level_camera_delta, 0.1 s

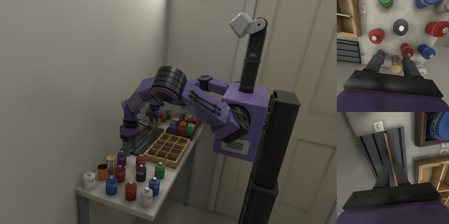R -41 627 1356, 1 100 -1, 94 -1 -34, 24. L -126 553 925, 0 100 0, -36 0 -93, 57. Base. Camera 677, 3 36 93, 100 -9 0

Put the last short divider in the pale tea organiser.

R500515499501500501500 L500500500 B500500500
